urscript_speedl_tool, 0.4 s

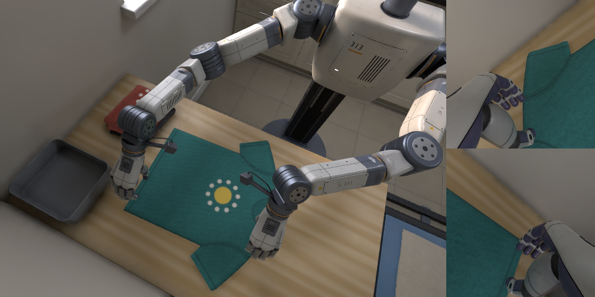R -207 698 225, 0 100 0, -38 0 -93, 46, tips 15 16 124, 21 77 125, 4 78 125, -12 78 122, -27 80 109. L 138 698 83, 0 100 0, 39 0 92, 46, tips 15 -17 124, 21 -77 125, 4 -77 126, -12 -78 122, -27 -80 109. Base. Camera 1551, 6 89 46, 100 -7 0

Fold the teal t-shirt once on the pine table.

speedl(in_tool([0.000, 0.000, 0.008, 0.00, 0.00, 0.00]), a=5) # right
rq_move(131) # right
set_thumb([0.000, 0.000, 0.000]) # right
set_index([0.000, 0.000, 0.000]) # right
set_middle([0.000, 0.000, 0.000]) # right
set_ring([0.000, 0.000, 0.000]) # right
set_little([0.000, 0.000, 0.000]) # right
speedl(in_tool([0.001, 0.001, 0.007, 0.03, 0.01, -0.02]), a=5) # left
rq_move(134) # left
set_thumb([0.000, 0.000, 0.000]) # left
set_index([0.000, 0.000, 0.000]) # left
set_middle([0.000, 0.000, 0.000]) # left
set_ring([0.000, 0.000, 0.000]) # left
set_little([0.000, 0.000, 0.000]) # left
set_base([0.000, 0.000, 0.000])
